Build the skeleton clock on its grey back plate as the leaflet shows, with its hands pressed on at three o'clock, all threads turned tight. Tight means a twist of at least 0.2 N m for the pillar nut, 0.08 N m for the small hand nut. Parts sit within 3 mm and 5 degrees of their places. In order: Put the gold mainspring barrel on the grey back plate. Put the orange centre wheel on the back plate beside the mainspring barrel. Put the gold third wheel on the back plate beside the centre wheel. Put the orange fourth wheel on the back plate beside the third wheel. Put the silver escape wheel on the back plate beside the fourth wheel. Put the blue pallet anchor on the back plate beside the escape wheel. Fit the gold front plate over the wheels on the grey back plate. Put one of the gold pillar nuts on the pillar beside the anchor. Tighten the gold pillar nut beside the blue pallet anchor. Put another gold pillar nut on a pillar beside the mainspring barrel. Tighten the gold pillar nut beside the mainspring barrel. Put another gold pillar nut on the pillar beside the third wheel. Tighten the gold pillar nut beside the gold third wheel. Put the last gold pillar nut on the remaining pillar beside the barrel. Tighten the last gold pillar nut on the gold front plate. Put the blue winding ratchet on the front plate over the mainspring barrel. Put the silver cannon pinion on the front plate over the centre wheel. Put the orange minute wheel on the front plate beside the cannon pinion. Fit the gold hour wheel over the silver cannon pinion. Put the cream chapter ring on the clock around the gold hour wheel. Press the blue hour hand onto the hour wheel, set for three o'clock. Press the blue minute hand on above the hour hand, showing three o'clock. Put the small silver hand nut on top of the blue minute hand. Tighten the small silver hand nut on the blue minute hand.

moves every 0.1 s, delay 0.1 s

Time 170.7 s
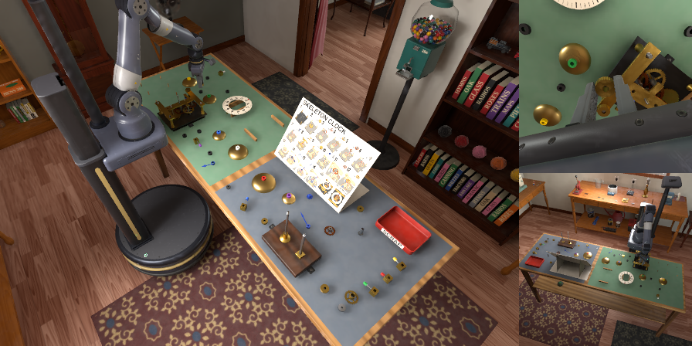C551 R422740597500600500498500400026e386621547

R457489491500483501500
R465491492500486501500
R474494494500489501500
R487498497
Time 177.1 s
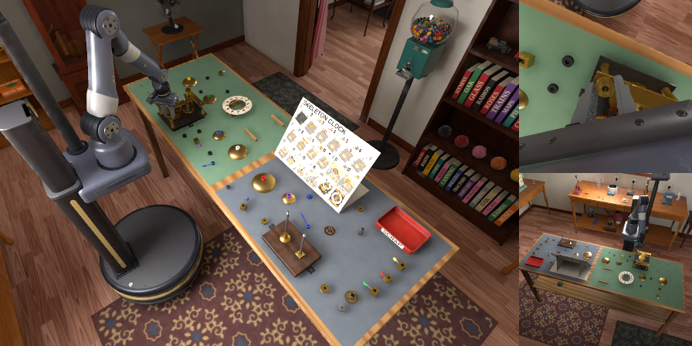C551 R389753552500600500403500525026e370622510

R500502498500454500508
R500501499500445500500
R501500499500444500500
R501501498500444500500
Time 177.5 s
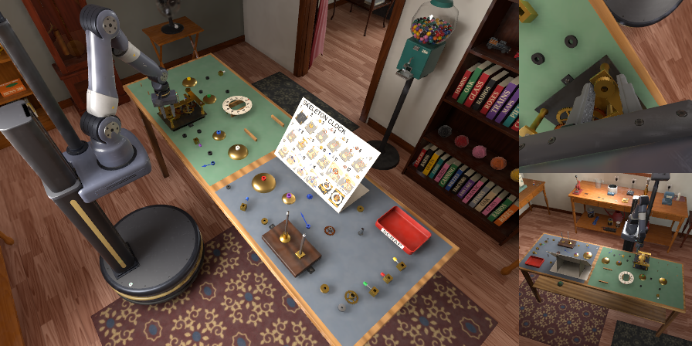C551 R389753552500600500407500462034e370622510

R501501498500445501500
R501501498500444501500
R501501499500444500500
R501501499500444500500
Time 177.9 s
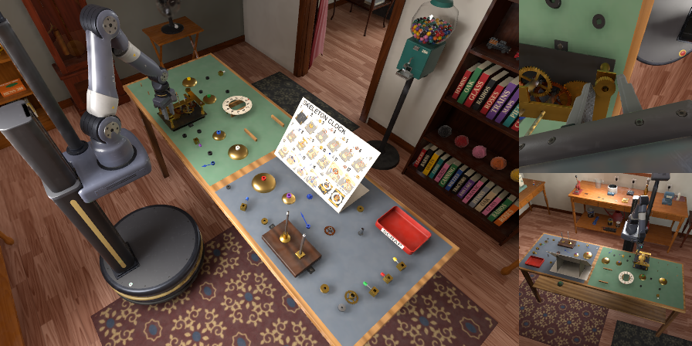C551 R389753552500600500465500406034e370622510

R501501499500445501500
R501500498500445501500
R501500498500444500500
R501501498500444500500
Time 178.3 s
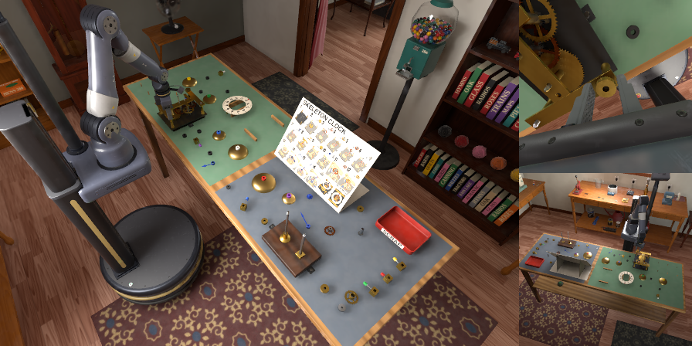C551 R389753552500600500545500411034e370622510

R501501499500445501500
R501501499500445501500
R501501499501444501500
R500501498501444500500
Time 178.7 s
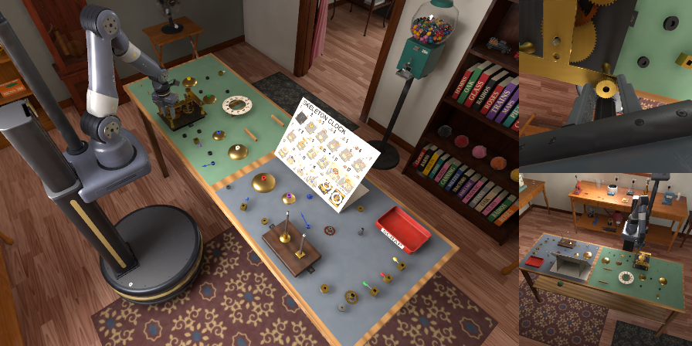C551 R389753552499600500596500473034e370622510

R501501498500444500500
R501501499500444500500
R501501499500445500500
R501501498500445500500
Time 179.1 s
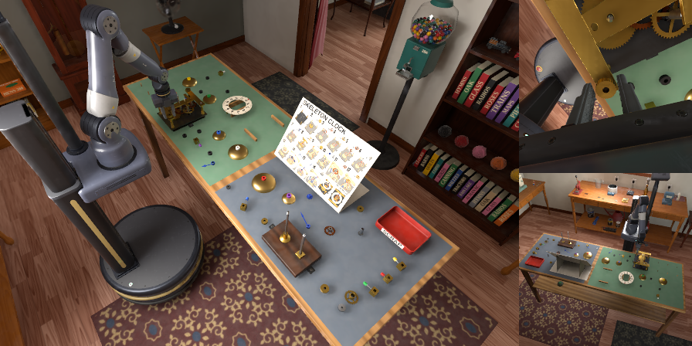C551 R389753552500600500585500553034e370622510

R501500498500444501500
R501500498500444501500
R501501499501444500500
R501501499501444500500
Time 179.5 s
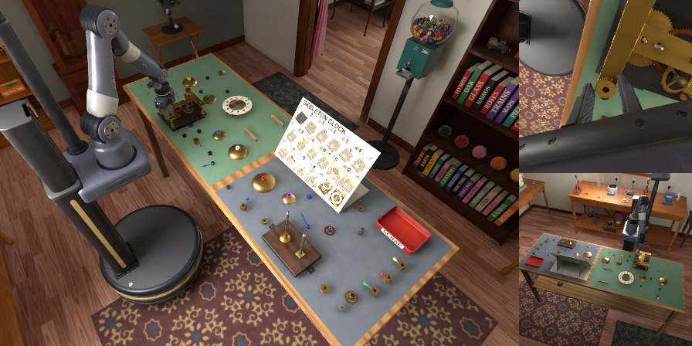C551 R389753552500600499519501598034e370622510

R501501499500451500482
R501501499500490500500
R501501498500529500500
R501501499500549500500
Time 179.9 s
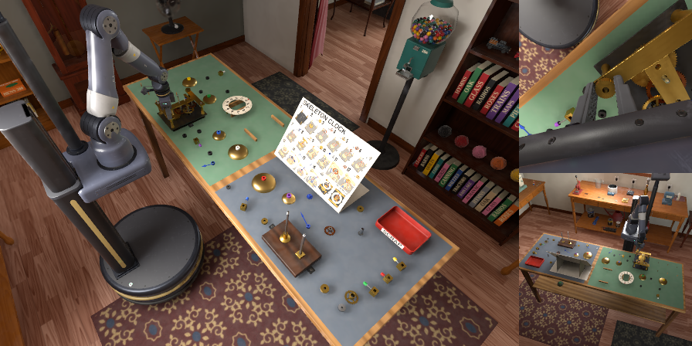C551 R389753552500600500480500598026e370622510

R501501499500554500500
R501501499500554500500
R501501499500553500500
R501501498500553500500
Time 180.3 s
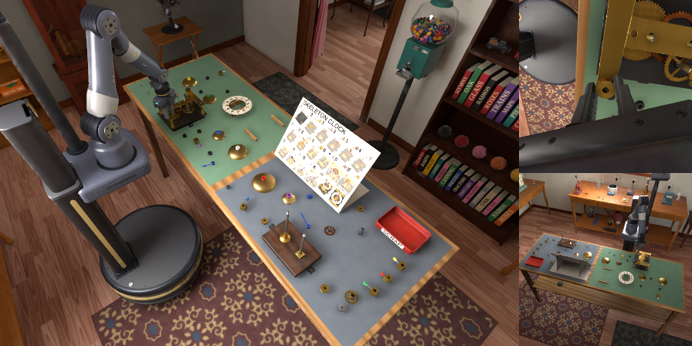C551 R389753552500600500555501583026e370622510

R501501498500552500500
R500501498500552500500
R500501498500553500500
R500501498499553500500
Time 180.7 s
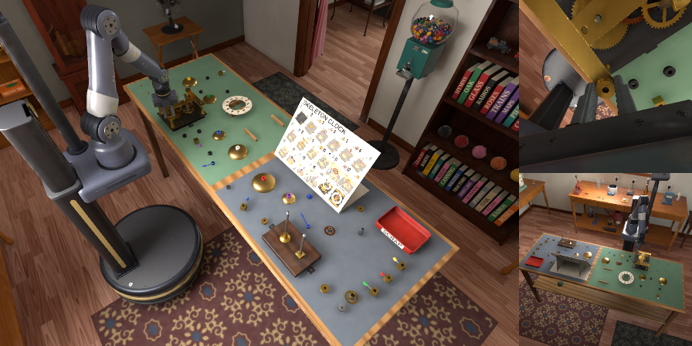C551 R389753552499600500598501521026e370622510

R500500498499553500500
R500500498500552500500
R500500498500554500500
R500500498500553500500
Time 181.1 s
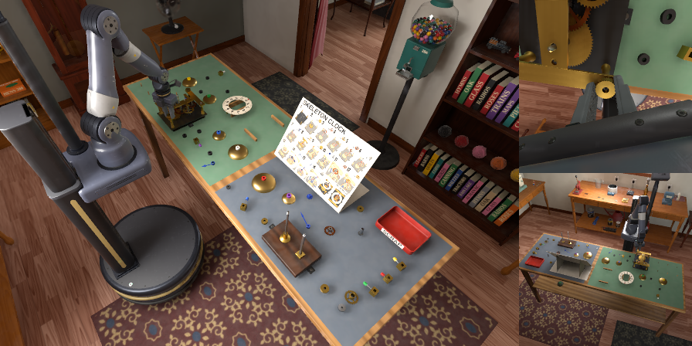C551 R389754552499600500584501445026e370622510

R499500498499552500500
R499500498499552500500
R499500498500553500500
R499500499500552500500
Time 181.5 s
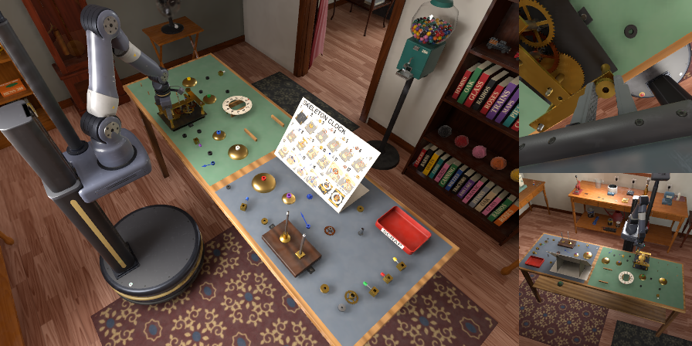C551 R389754552500600500521500402026e370622510

R499500499500553500500
R499500499500553500500
R499500499500553500500
R499500499500553500500
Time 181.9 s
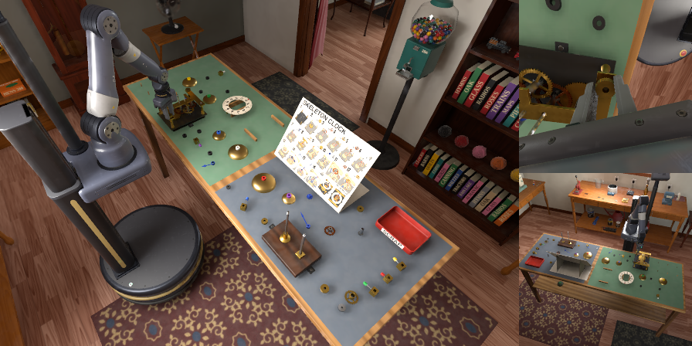C551 R389754552500600500445500416026e370622510

R499500499500546501510
R499500499501510501509
R500500499501470500500
R501501499500450500500
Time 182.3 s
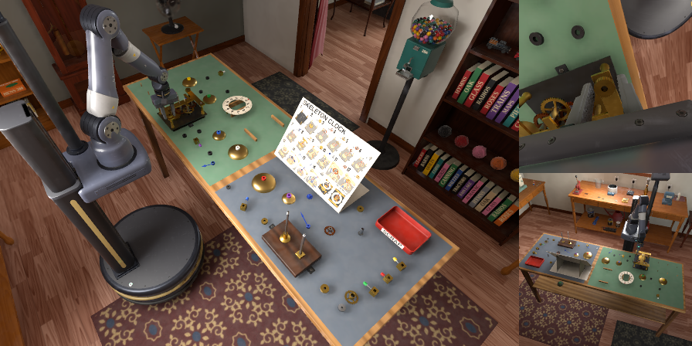C551 R388753552500600500420500440035e370622510

R501501499500447500500
R501501499500448501500
R501500498500447501500
R501501498500447500500
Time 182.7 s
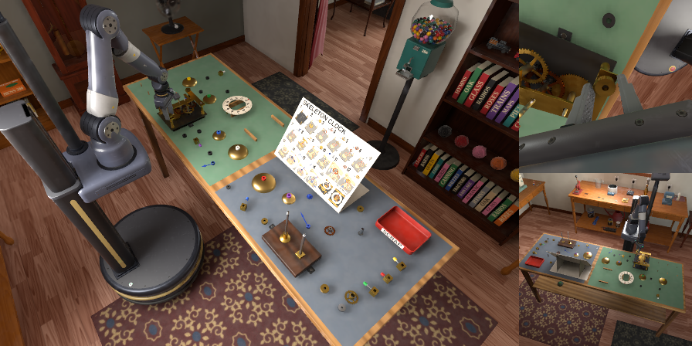C551 R389753552500600500484500401035e370622510

R501501498501446500500
R501501499500447501500
R501500499500448501500
R501501499500448500500
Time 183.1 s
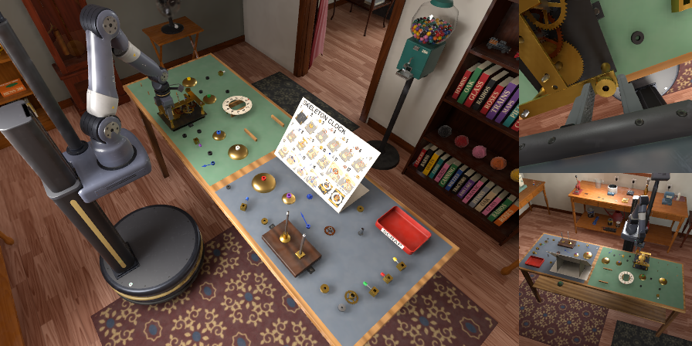C551 R389753552500600500559500419035e370622510

R501501498500447500500
R501501498500448501500
R501501499500448501500
R501501499501447500500
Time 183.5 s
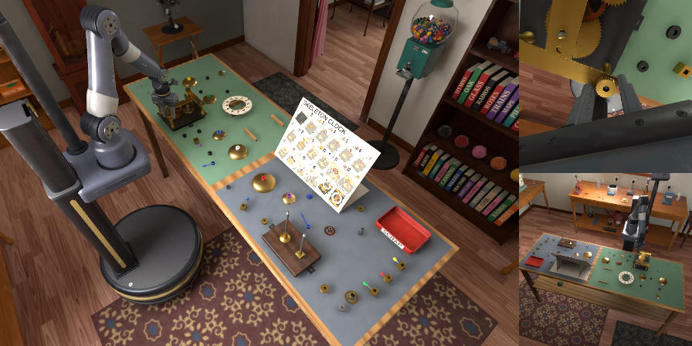C551 R389753552499600500599501484035e370622510

R501501499501447500500
R501500498500448500500
R501500498500447500500
R501501499500447500500
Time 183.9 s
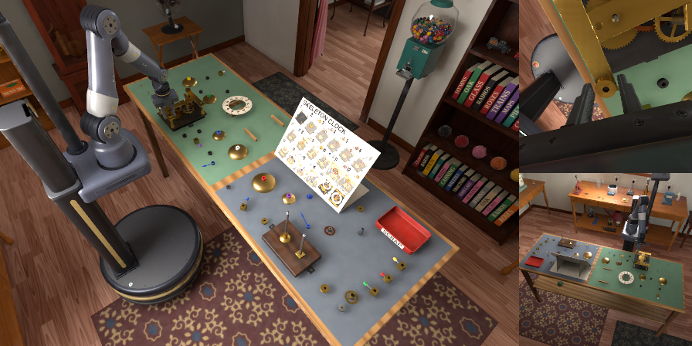C551 R389753552500600500581500559035e370622510

R501501499500447501500
R501501498500447501500
R501501498500447500500
R501501499501447500500
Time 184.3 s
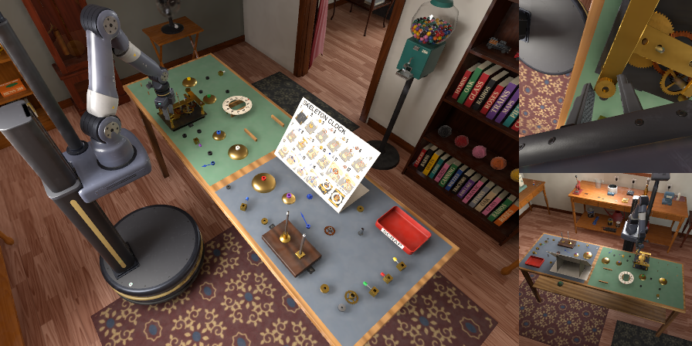C551 R389753552499600499516501599035e370622510

R500501499501450500500
R501501498500468500500
hold
hold
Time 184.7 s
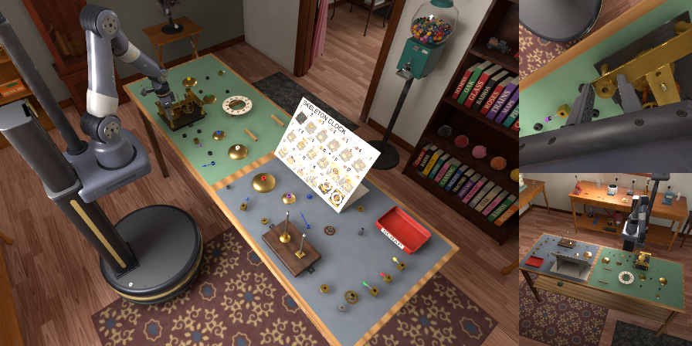C551 R389754552500600500460500592035e370622510

hold
R501500499500522500481
R501500499500543500500
R501501498500551500500
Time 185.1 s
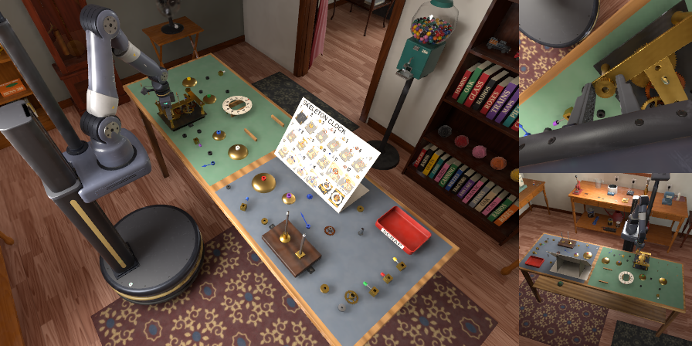C551 R389753552500600499480501598027e370622510

R501501499500553500500
R501501499500554500500
R501501499500554500500
R501501498500552500500
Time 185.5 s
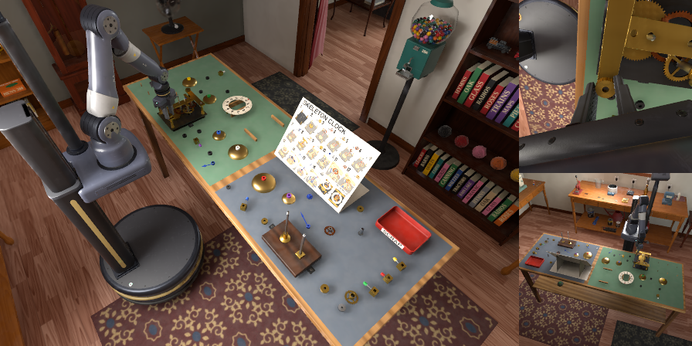C551 R389753552499600500556501583025e370622510

R500501498500552500500
R500501498500553500500
R500501498500552500500
R500501498500552500500
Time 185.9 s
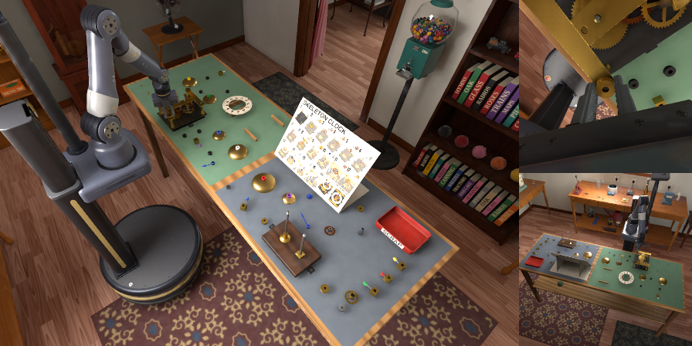C551 R389753552499600500598501520025e370622510

R500501498499553500500
R500501498499553500500
R500501498500552500500
R500501498500553500500
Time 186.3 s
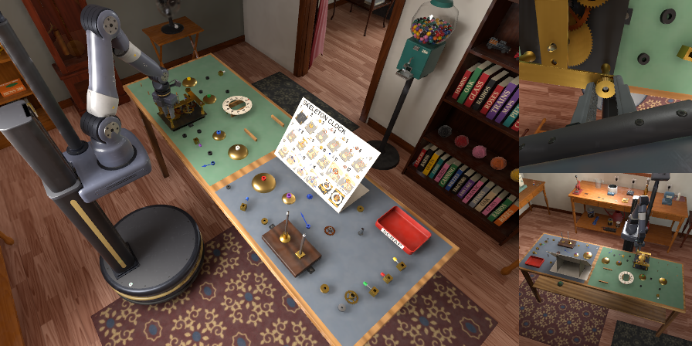C551 R389753552499600500584501445025e370622510

R499500498500553500500
R499500498499553500500
R499500498499553500500
R499500499500553500500
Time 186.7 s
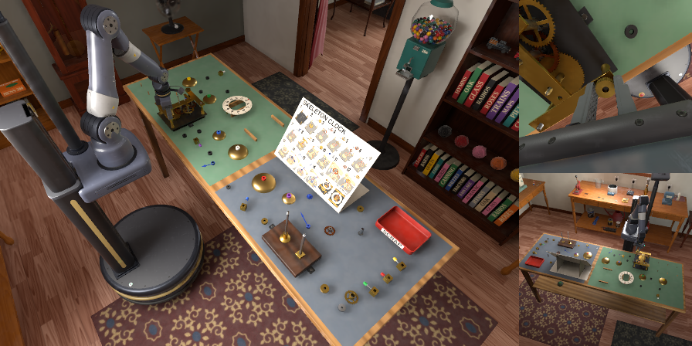C551 R389754552500600500521500402025e370622510

R499500499500553500500
R499500499500553500500
R499500499500552500500
R499500499500553500500
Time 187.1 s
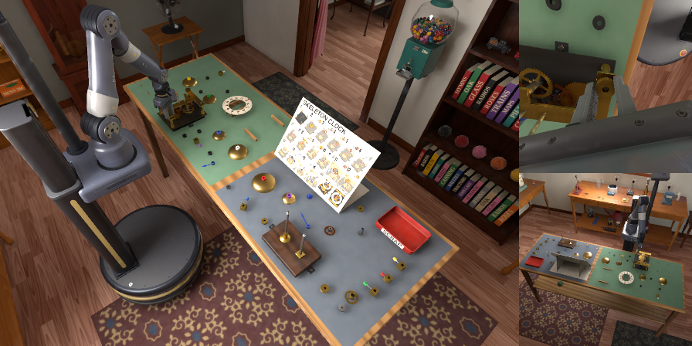C551 R389754552500600500445500416025e370622510

R499500499500546500510
R499500499500509501509
R501500499500470501500
R502501499501451500500
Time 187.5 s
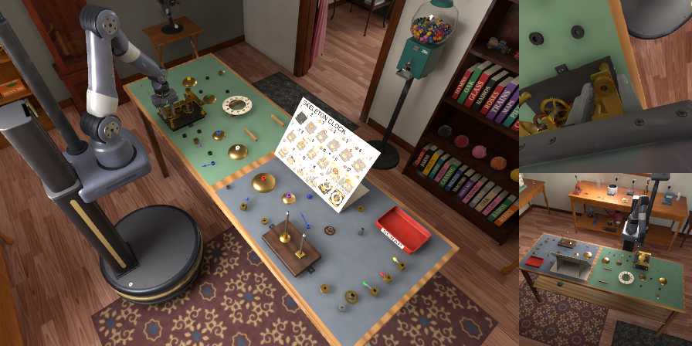C551 R388753552500600500420500440034e370622510

R501501499501447500500
R500501498500447500500
R501501498500446500500
R501501499500448501500
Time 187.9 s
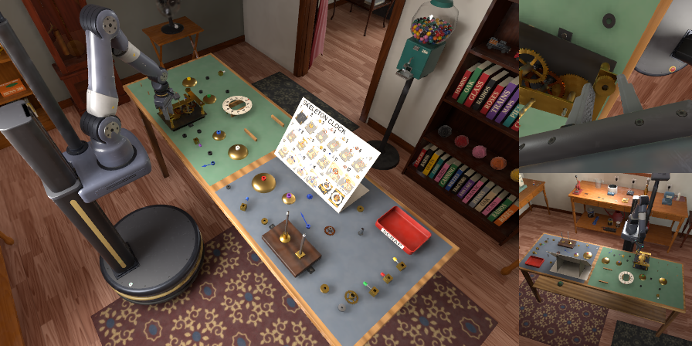C551 R389753552500600500485500401034e370622510

R501501499500447501500
R501501498500447500500
R501501498500448500500
R501500499500447501500
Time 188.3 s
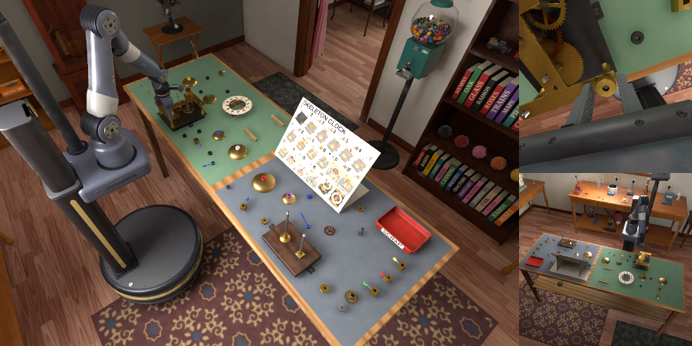C551 R389754552500600500559500419034e370622510

R501500499500447501500
R501501498500447500500
R501501498501447500500
R501501499500447501500
